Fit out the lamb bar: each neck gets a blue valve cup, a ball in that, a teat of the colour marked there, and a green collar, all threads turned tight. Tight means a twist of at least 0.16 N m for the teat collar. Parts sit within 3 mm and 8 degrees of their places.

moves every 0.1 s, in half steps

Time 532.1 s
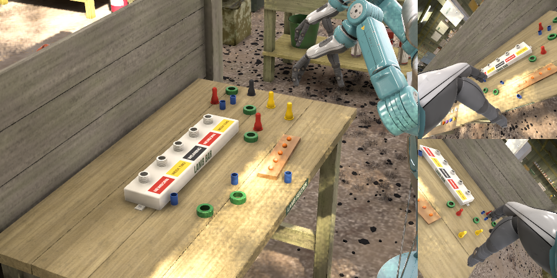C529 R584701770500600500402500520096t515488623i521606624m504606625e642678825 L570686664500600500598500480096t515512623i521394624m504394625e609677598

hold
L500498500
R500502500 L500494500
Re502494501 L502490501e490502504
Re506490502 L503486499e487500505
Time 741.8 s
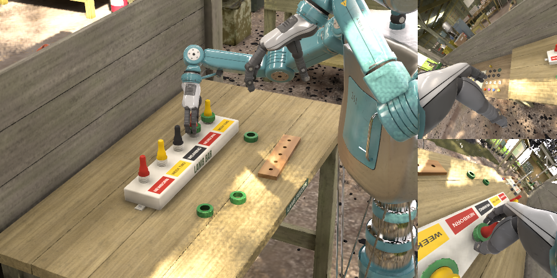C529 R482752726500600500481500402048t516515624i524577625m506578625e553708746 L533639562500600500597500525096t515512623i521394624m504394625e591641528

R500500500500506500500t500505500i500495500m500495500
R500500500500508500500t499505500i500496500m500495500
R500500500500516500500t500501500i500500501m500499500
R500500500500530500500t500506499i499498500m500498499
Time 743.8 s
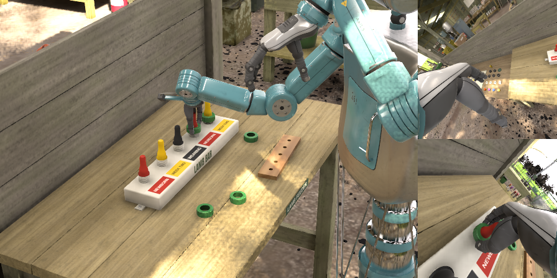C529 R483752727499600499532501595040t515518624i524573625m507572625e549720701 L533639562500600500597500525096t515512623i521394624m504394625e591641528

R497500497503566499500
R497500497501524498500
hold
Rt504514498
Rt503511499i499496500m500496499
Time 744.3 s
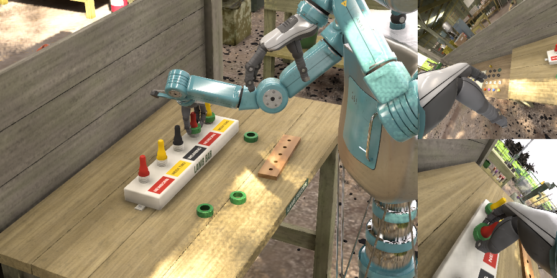C529 R483752726500600500551500586040t515518624i524573625m506573625e542712698 L533639562500600500597500525096t515512623i521394624m504394625e591641528

R498500499500494500500t501504500i500499500m500499500
R498500499500488500500t500499500i500501500m500501500
R498500499499480497500t500499500m500501500
R498500499499466497500t500498500i500502500m500502500
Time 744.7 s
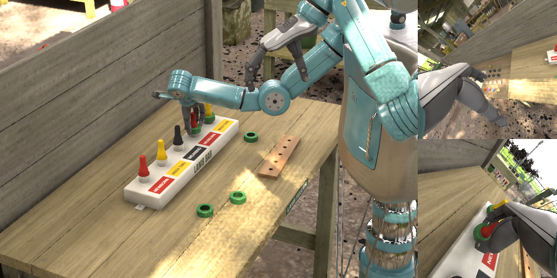C529 R482752727500600500541500591043t515516624i524575626m506574625e544714698 L533639562500600500597500525096t515512623i521394624m504394625e591641528

R498500499500436500500t500498500i500502500m500502500
R498500499500406500500t500495500i500505500m500506500
R501500498500390500500t500497500m500506500
R500500500500388500500t500499500m500504500
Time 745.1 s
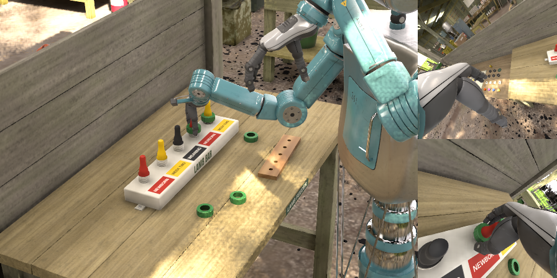C529 R482752726500600500483500599052t515513624i524579626m506580625e557726703 L533639562500600500597500525096t515512623i521394624m504394625e591641528

R499498502500388500500m500501500e568538590
R500498500500388500500e560522608
R501500498498388499500
R500500500498388499500
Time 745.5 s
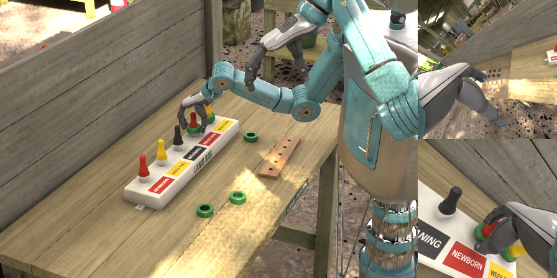C529 R482752726501600500410500545052t515513624i524580626m506581625e570731722 L533639562500600500597500525096t515512623i521394624m504394625e591641528

R499500502498388499500
R499500502498388499500
R498500504498388499500
R498498504497388501500
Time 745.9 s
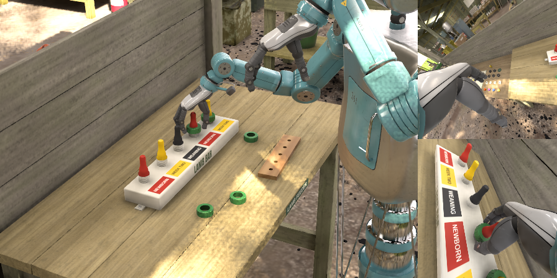C529 R483753726501600501407501463052t515513624i524580626m506581625e573725742 L533639562500600500597500525096t515512623i521394624m504394625e591641528

R498498504498388499500e453446545
R497498503498390499500
R497498501498390499500
R499496502498396499500
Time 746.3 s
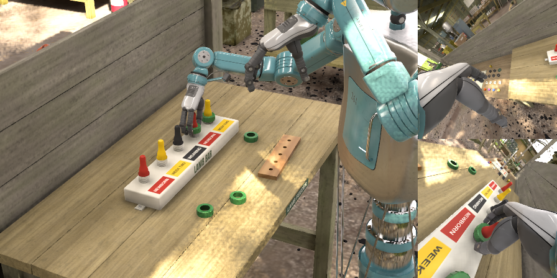C529 R482753726500600501455501411052t515513624i524580626m506581625e560713748 L533639562500600500597500525096t515512623i521394624m504394625e591641528

R499496502498434499500
R499496502499476502500
R502500501500496500500
R500500500500500500500
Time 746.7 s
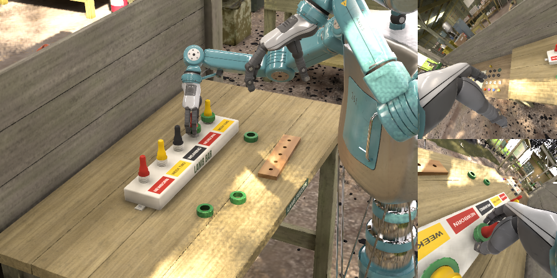C529 R483752726500600500483500401052t515513624i524580626m506581625e553708746 L533639562500600500597500525096t515512623i521394624m504394625e591641528

hold
hold
hold
R500500500500504500500t500505500i500495500m500495500
R500502500500506500500
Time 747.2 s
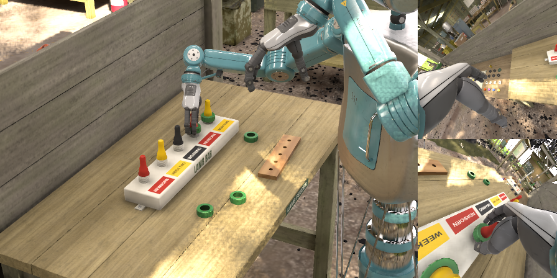C529 R482752726500600500482500402050t515514624i524579626m506580625e553708746 L533639562500600500597500525096t515512623i521394624m504394625e591641528

R499500502500506500500t500505500i500495500m500495500
R500500500500508500500t500504500i500495500m500495500
R500500500500516500500i500498500m500499500
R500500500500530500500t501508499i499497499m500497499
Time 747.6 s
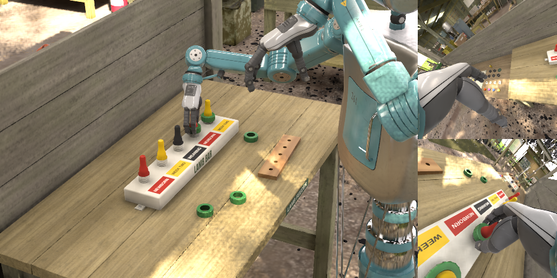C529 R482752726500600500474500403042t514517625i524574626m506575626e555709747 L533639562500600500597500525096t515512623i521394624m504394625e591641528

R499500502500562500500t502513498i499495499m500495498e552536511
R500502500500594500500
R500500500500608500500t501514498i499492499m500493499
R500500500500612500500e561550478
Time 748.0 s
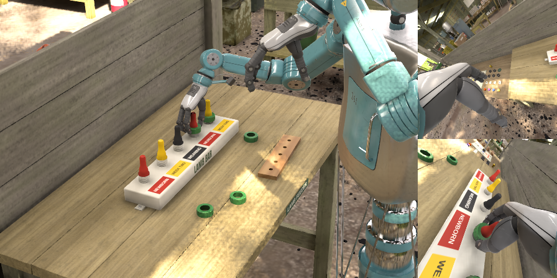C529 R482752726500600501431501428040t515519624i524574625m506575625e568718748 L533639562500600500597500525096t515512623i521394624m504394625e591641528

R500500500500612500500
R500502500499612502500m500493498
R500502500500614500500
R500502500500614500500e484536404
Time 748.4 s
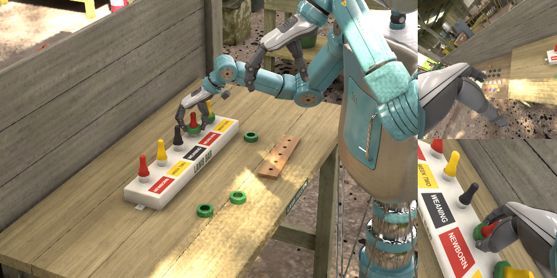C529 R482752726500600500400500502040t515519624i524574626m507574626e574728736 L533639562500600500597500525096t515512623i521394624m504394625e591641528

R500502500500614500500
R500500500501612498500
R500500500501612498500
R500502500503612499500
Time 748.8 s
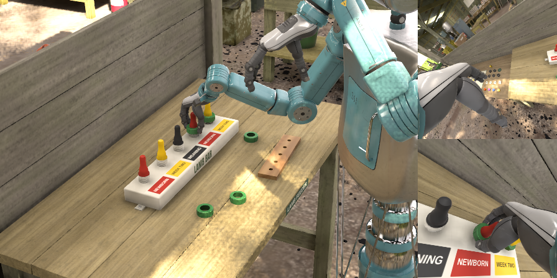C529 R482752727500600499443501582040t515519625i524573626m507574625e565730715 L533639562500600500597500525096t515512623i521394624m504394625e591641528

R500500500503614499500
R500500500501614498500e422446438
R498500499500612500500
R500500500502604501500e423422456
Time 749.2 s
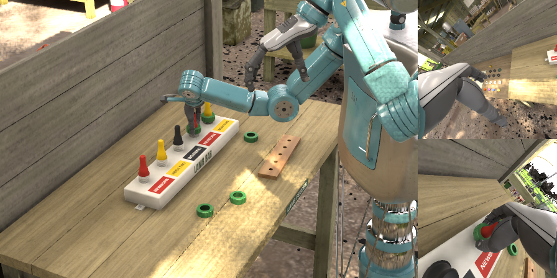C529 R482752727500600499523501597040t514518625i524573625m507574625e548719702 L533639562500600500597500525096t515512623i521394624m504394625e591641528

R501500498502564501500t503514498i499494499
R501500498500522500500
R500500500500504500500
hold
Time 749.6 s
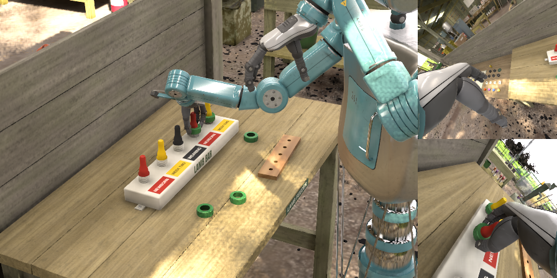C529 R483752726500600500550500586040t515519625i524574626m507574625e542712698 L533639562500600500597500525096t515512623i521394624m504394625e591641528

hold
R500500500500494500500t501510498i499495499m499495499
R500500500500488500500t500503500i500498500m500498500
R498500499500480500500t500499500i500501500m500501500
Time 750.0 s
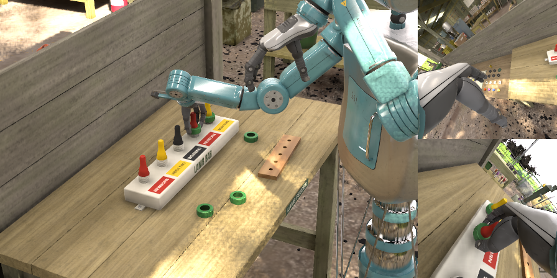C529 R483752726500600500547500588041t516518625i524574626m506574625e543713698 L533639562500600500597500525096t515512623i521394624m504394625e591641528

R498500499500468500500t500499500i500501500m501501500
R500502500500438500500t500498500i500502500m500502500
R500502500500406500500t500498500i500502500m500502500
R502500501500390500500t499495500i500505500m500505500
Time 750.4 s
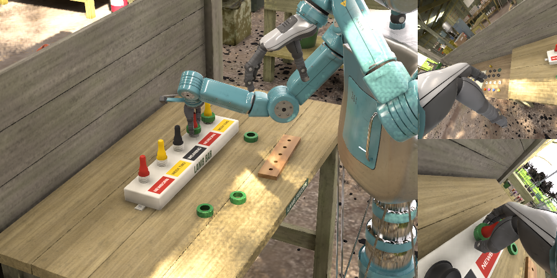C529 R482753726500600500504500600045t516516625i524576626m506577626e552723701 L533639562500600500597500525096t515512623i521394624m504394625e591641528

R502500501500388500500t499496500
R499500502500388500500t500498500e569538588
R497500501500388500500e559522606
R500500500500388500500
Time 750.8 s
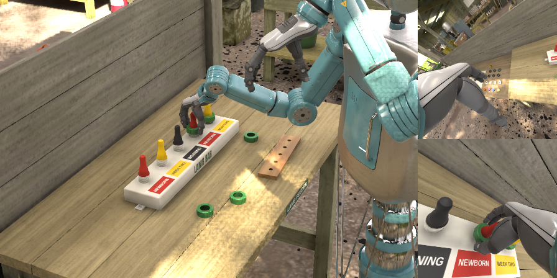C529 R482753726500600500436500577053t515513625i524580626m507581626e567731718 L533639562500600500597500525096t515512623i521394624m504394625e591641528

R500498500498388499500
R499498502498388499500
R498500504498388499500
R500500504498390499500
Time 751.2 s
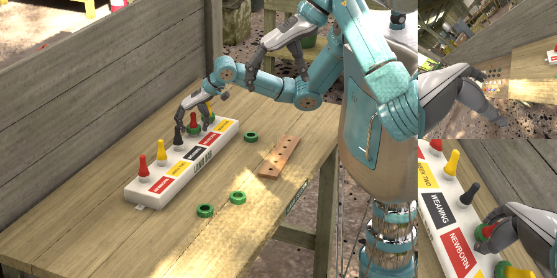C529 R483753726501600501400501493053t515513625i524580626m507581626e573727738 L533639562500600500597500525096t515512623i521394624m504394625e591641528

R498498504497390501500
R498498504498388499500
R498498506498388499500e433444519
R497498503498390499500
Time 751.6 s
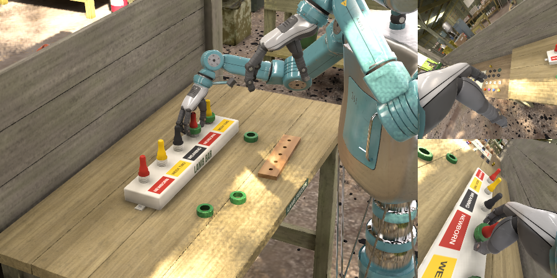C529 R483753726500600501438501422053t515513625i524580626m507581626e565716748 L533639562500600500597500525096t515512623i521394624m504394625e591641528

R497498501498396499500
R499496502498434499500
hold
R501500503500496500500
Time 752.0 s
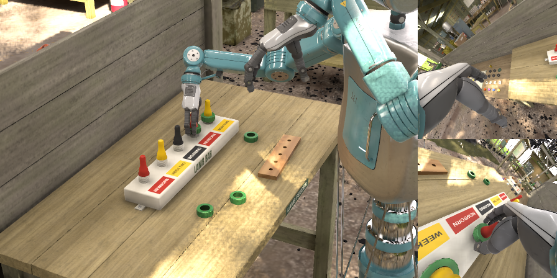C529 R482752726500600500483500402053t515513625i524580626m507581626e553708746 L533639562500600500597500525096t515512623i521394624m504394625e591641528

hold
hold
hold
hold
R500500500500504500500t500506500i500495500m500494500
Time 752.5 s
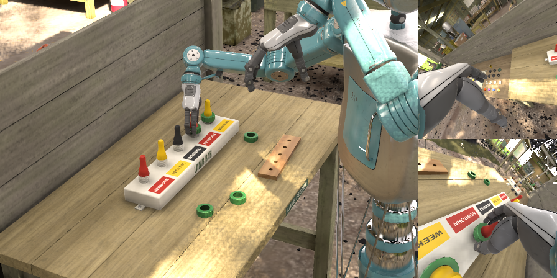C529 R482752727500600500483500401053t515513625i524580626m507581626e552708746 L533639562500600500597500525096t515512623i521394624m504394625e591641528

R500500500500506500500
R500500500500506500500i500495500m500494500
R500500500500508500500t500505500i500495500m500495500
R500500500500516500500t500503499i500498499m500498499
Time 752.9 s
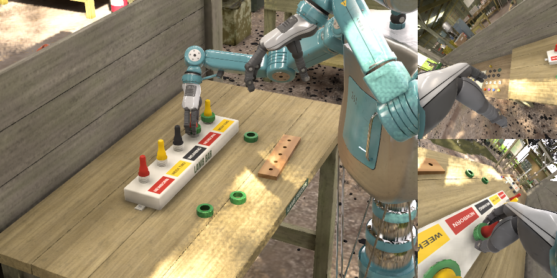C529 R482752726500600500478500402043t515517625i524575626m507575626e554708746 L533639562500600500597500525096t515512623i521394624m504394625e591641528

R500500500500530500500t501508498i499496499m500496498
R500500500500562500500t501514497i499495499m499495498
R500500500500594500500e573548512
R500500500500608500500t501514498i499493499m500494499
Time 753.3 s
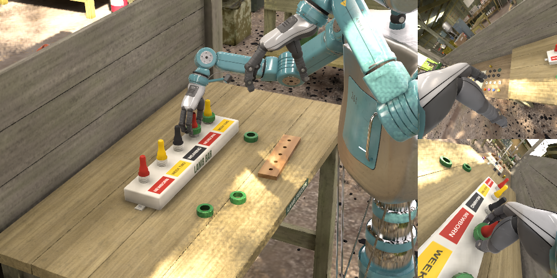C529 R482753727500600500447500415040t515519624i524574625m506574625e564715749 L533639562500600500597500525096t515512623i521394624m504394625e591641528

R501500498500612500500e562552481
R501500498500612500500t502513498
R498500499499614502500m500493498
R498500499500614500500
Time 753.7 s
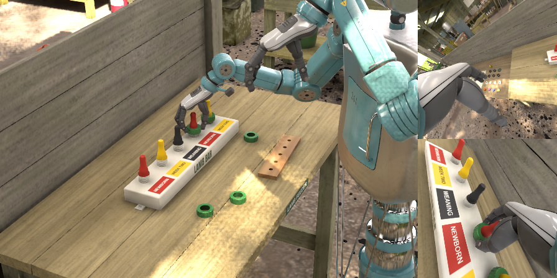C529 R482753727500600500400500492040t515519624i524574625m507574625e574725741 L533639562500600500597500525096t515512623i521394624m504394625e591641528

R498500499500614500500e483536403
R498500499500612500500
R499500497500612500500
R498500499501614498500
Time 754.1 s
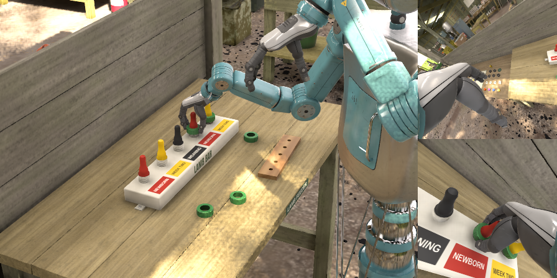C529 R482753727499600499427500568040t515519624i524574625m507573625e568731721 L533639562500600500597500525096t515512623i521394624m504394625e591641528

R498500499501614498500
R499500497501612498500
R498500499501612498500e417446439
R498500499501614498500
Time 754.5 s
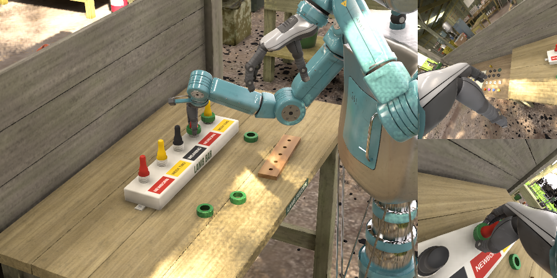C529 R482753727499600499502501600040t515518624i523573625m507573625e553724704 L533639562500600500597500525096t515512623i521394624m504394625e591641528

R498500499501606498500e418418452
R499498497501566498500i500495499m499495499
hold
R499498497499504497500
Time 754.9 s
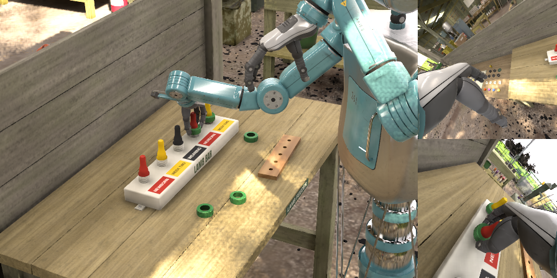C529 R482753727499600500550500587040t514518624i524573625m506573625e542713698 L533639562500600500597500525096t515512623i521394624m504394625e591641528

hold
R500500500
R500500500500498500500t502511498i499495499m500496499
R500500500500494500500t501504500i500498500m500499500
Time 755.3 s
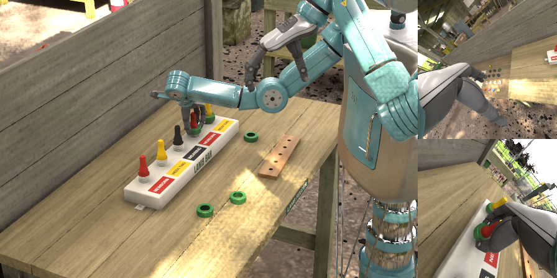C529 R482753726500600500550500587040t514519624i524574625m506573625e542712698 L533639562500600500597500525096t515512623i521394624m504394625e591641528

R500500500500490500500t500499500i500501500m500501500
R500500500500482500500t500499500i500501500m500501500
R500500500500468500500t499498500i500502500m500502500
R500500500500436500500t499498500i500502500m500503500
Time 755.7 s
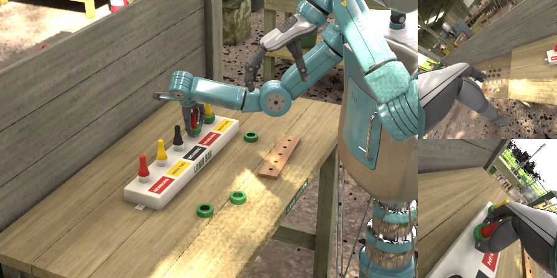C529 R482753727500600500537500593044t515516624i524576625m506575625e545716699 L533639562500600500597500525096t515512623i521394624m504394625e591641528

R500500500500406500500t500496500i500505500m500505500
R500500500500392500500i500504500
R500500500500388500500t501498500
R500500500500388500500e569538582
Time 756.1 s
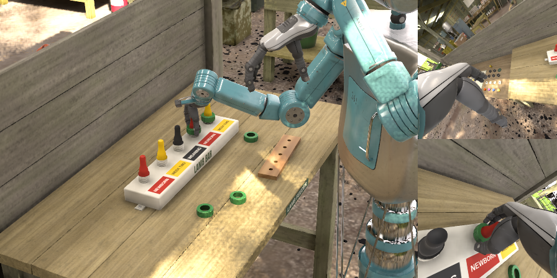C529 R482753726500600500473500596051t515513625i524580625m506580625e561729707 L533639562500600500597500525096t515512623i521394624m504394625e591641528

R500500500500388500500
R500500500500388500500m501500500
R499500502500388500500e540488610
R499500502498388499500
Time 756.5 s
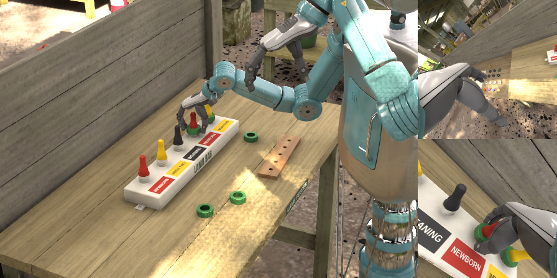C529 R482753726500600501410500544052t515513625i524580625m506580625e572731728 L533639562500600500597500525096t515512623i521394624m504394625e591641528

R499500502498388499500
R499498502498388499500
R498498504498390499500
R498498506496390498500e452446541
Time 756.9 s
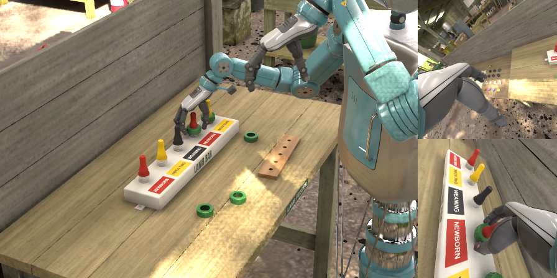C529 R483753726500600502411501454052t515513625i524580625m507580625e572721747 L533639562500600500597500525096t515512623i521394624m504394625e591641528

R498498506496388498500
R497498503498388499500
R499498502500396500500
R499496502499434502500
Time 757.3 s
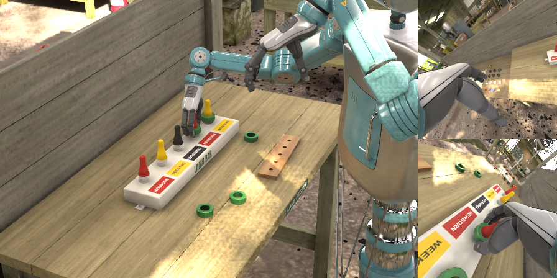C529 R482753726500600501472501404052t515513625i524580625m507580625e555709747 L533639562500600500597500525096t515512623i521394624m504394625e591641528

hold
R500500500500496500500
hold
hold
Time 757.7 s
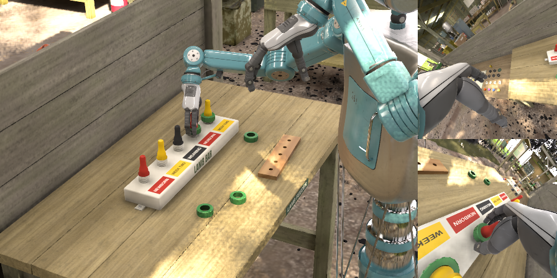C529 R482753726500600500483500401052t515513625i524580625m507580625e553707746 L533639562500600500597500525096t515512623i521394624m504394625e591641528

R500500500
hold
R502500501500502500500t500505500i500495500m500495500
R500500500500504500500
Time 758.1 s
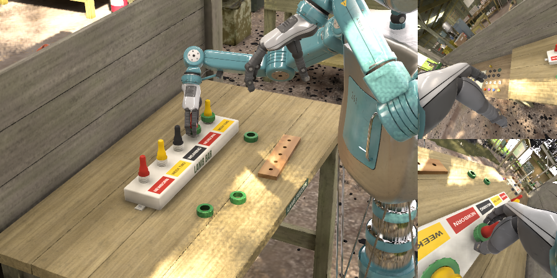C529 R483753726500600500482500402048t515515625i524578625m507578625e553707746 L533639562500600500597500525096t515512623i521394624m504394625e591641528

R500500500500506500500t500505500i500495500m500495500
R500500500500508500500t500505500i500495500m500496500
R500500500500512500500t500501500i500499500m500499500
R499500502500520500500t501505499i500498500m499497499
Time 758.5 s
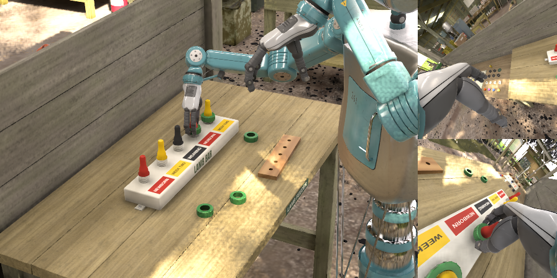C529 R482753726500600500475500403043t515517625i524574625m507575626e555708747 L533639562500600500597500525096t515512623i521394624m504394625e591641528

R499502502500544500500t501511498i499496499m499495498
R500502500500580500500t501513498i499494499m499493498e564544514
R500502500500604500500
R500500500500612500500t501513498i499493499m500492499e570550493
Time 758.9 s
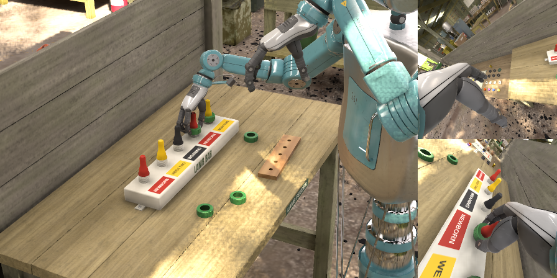C529 R482753726500600501431501428040t515519624i524574625m506574625e566716749 L533639562500600500597500525096t515512623i521394624m504394625e591641528

R500500500500612500500
R500502500499612502500m500492498e533550449
R500502500499612502500
R500502500500614500500
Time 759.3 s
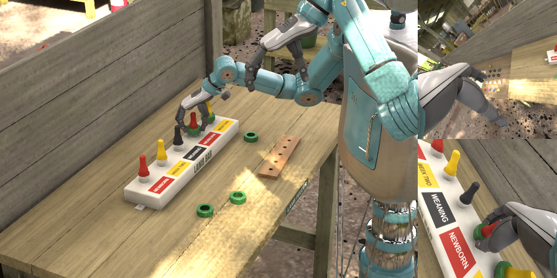C529 R482753726500600500401500512040t515519624i524574625m506574625e574726740 L533639562500600500597500525096t515512623i521394624m504394625e591641528

R500502500501614498500
R500502500500614500500
R500502500500614500500
R500502500501612498500
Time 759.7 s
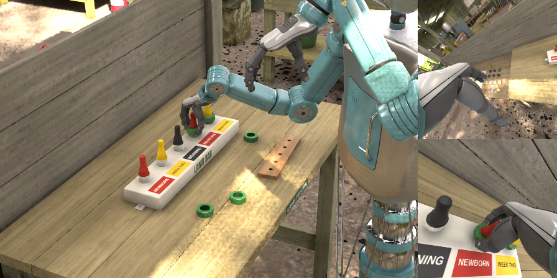C529 R482753726499600499443500582040t516519624i524573625m506574625e567731719 L533639562500600500597500525096t515512623i521394624m504394625e591641528

R500500500501612498500
R500500500501612498500
R500500500501612498500
R499500502503612499500
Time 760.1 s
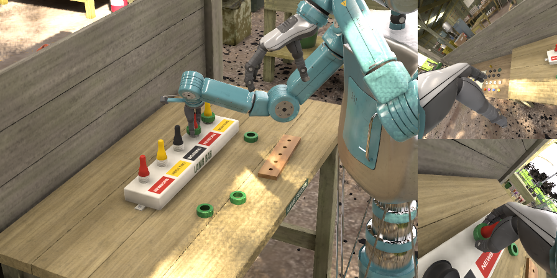C529 R482753727500600499513501599040t516518624i524573625m506574625e551721703 L533639562500600500597500525096t515512623i521394624m504394625e591641528

R500500500503588499500e434432465
R501500498502542501500
hold
R500500500500500500500
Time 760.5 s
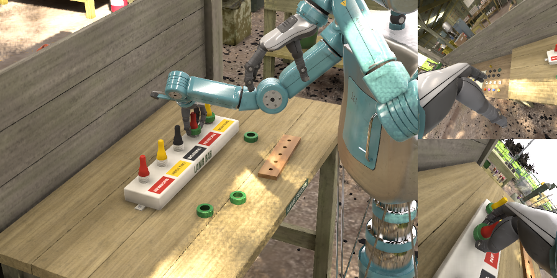C529 R482753727500600500550500587040t515518624i524573625m506574625e542713698 L533639562500600500597500525096t515512623i521394624m504394625e590641528

Rt500514497m500494498
hold
R500500500500498500500t500507499i500497499m500497499
R501500498500492500500t500499500i500499500m500499500
R501500498500488500500t500499500i500501500m500501500
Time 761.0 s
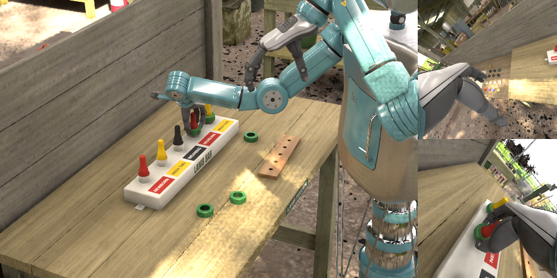C529 R482753726500600500548500588041t516518624i524574625m506574625e542713698 L533639562500600500597500525096t515512623i521394624m504394625e590641528

R500500500500488500500t500498500i500501500m500501500
R498500499500466500500t500498500i500502500m500502500
R500500500500430500500t500497500i500503500m500503500
R500500500500402500500t500496500i500505500m500505500
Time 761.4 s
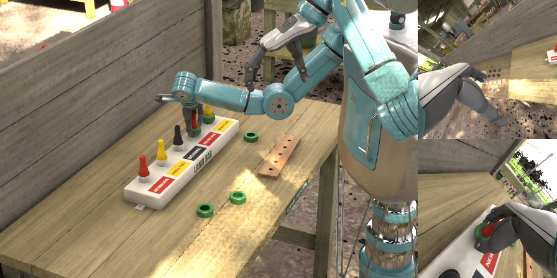C529 R482753726500600500530500596045t516516624i524576625m506576625e549720700 L533639562500600500597500525096t515512623i521394624m504394625e590641528

R500500500500392500500t499498500
R499500502500392500500m500502500e575548564
R499500502500392500500e568534586
R502500501500392500500
